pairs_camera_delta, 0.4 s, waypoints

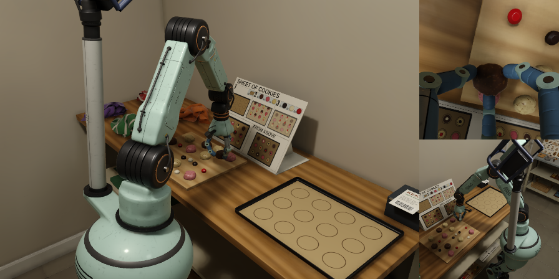R 46 54 1522, 2 90 44, -45 -39 81, 38, tips 0 -26 146, 24 14 146, -24 14 146. Base. Camera 797, -2 -90 -44

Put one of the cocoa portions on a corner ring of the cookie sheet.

position x=+120 y=+29 z=-75 rotation rx=-0.2 ry=+0.0 rz=+0.0 grip=-15 thumb thumb_x=+0 thumb_y=+8 thumb_z=-3 index index_x=-10 index_y=-6 index_z=-4 middle middle_x=+9 middle_y=-5 middle_z=-3 | base forward=+0 left=+0 turn_left=+0.0
